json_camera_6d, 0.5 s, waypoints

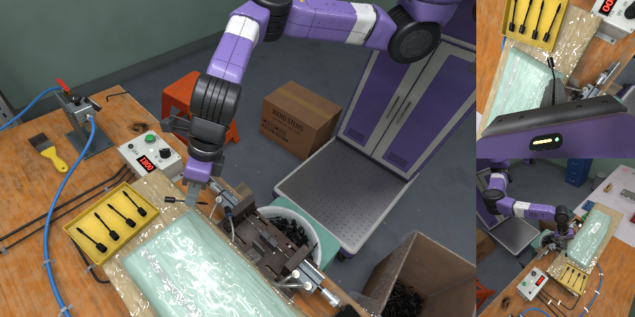R -106 93 633, -26 74 62, 8 -63 78, 3. Camera 724, 4 -65 -76
{"arm": {"position": [-0.106, 0.093, 0.633], "rotation": [-0.961, -0.255, -0.105, 0.081, -0.626, 0.775], "gripper": 0.003}}

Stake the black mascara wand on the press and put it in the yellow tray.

{"arm": {"position": [-0.239, 0.086, 0.633], "rotation": [-0.752, -0.626, 0.207, 0.536, -0.398, 0.744], "gripper": 0.000}}
